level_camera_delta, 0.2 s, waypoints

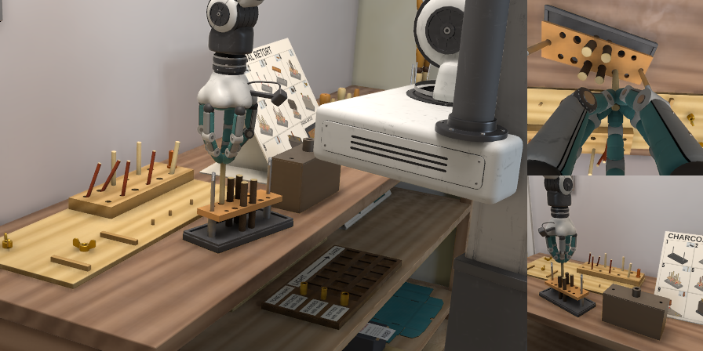R -46 423 1518, -1 100 0, -97 -1 -23, 5, tips 0 -9 147, 9 -2 147, 6 9 147, -7 10 147, -10 -2 147. Base. Camera 580, 2 29 96, 100 -6 0

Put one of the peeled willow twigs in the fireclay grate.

R500513501500500499495t500512493i482504488m490486489r510485489l515507490 B499499500
